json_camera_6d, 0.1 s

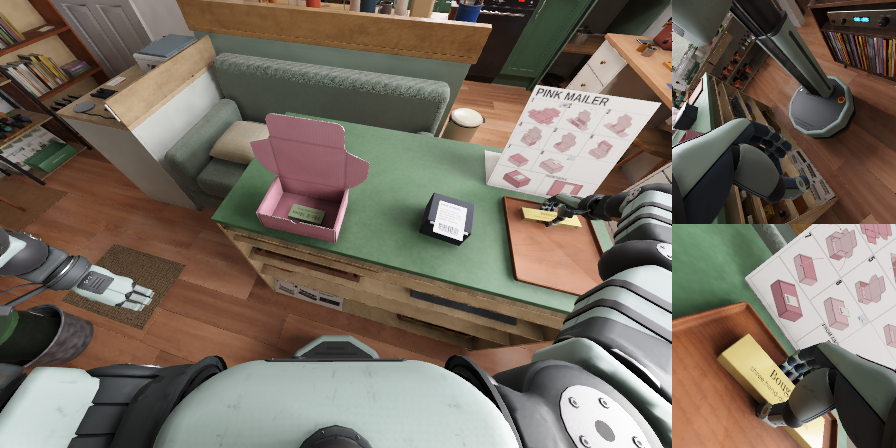R 655 -25 697, -1 54 84, 21 -83 53, 40, tips 13 10 105, 18 64 105, 3 63 105, -11 63 102. L -468 175 510, -17 49 85, -95 -31 -1, 36, tips 13 -15 104, 17 -64 105, 3 -64 105, -11 -64 102. Base. Head 0 57. Camera 1441, 0 -54 -84
{"right": {"position": [0.655, -0.025, 0.697], "rotation": [-0.978, -0.179, 0.103, 0.207, -0.825, 0.525], "gripper": 0.040, "thumb": [0.013, 0.010, 0.105], "index": [0.018, 0.064, 0.105], "middle": [0.003, 0.063, 0.105], "ring": [-0.011, 0.063, 0.102]}, "left": {"position": [-0.468, 0.175, 0.510], "rotation": [-0.258, 0.813, -0.521, -0.950, -0.311, -0.014], "gripper": 0.036, "thumb": [0.013, -0.015, 0.104], "index": [0.017, -0.064, 0.105], "middle": [0.003, -0.064, 0.105], "ring": [-0.011, -0.064, 0.102]}, "base": [0.000, 0.000, 0.000], "head": [-0.002, 0.999]}

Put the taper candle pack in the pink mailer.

{"right": {"position": [0.655, -0.025, 0.698], "rotation": [-0.978, -0.180, 0.103, 0.207, -0.825, 0.526], "gripper": 0.028, "thumb": [0.013, 0.024, 0.103], "index": [0.017, 0.057, 0.104], "middle": [0.003, 0.061, 0.105], "ring": [-0.011, 0.062, 0.102]}, "left": {"position": [-0.468, 0.175, 0.510], "rotation": [-0.258, 0.813, -0.521, -0.950, -0.311, -0.014], "gripper": 0.036, "thumb": [0.013, -0.015, 0.104], "index": [0.017, -0.064, 0.105], "middle": [0.004, -0.064, 0.105], "ring": [-0.011, -0.064, 0.103]}, "base": [0.000, 0.000, 0.000], "head": [-0.002, 0.998]}
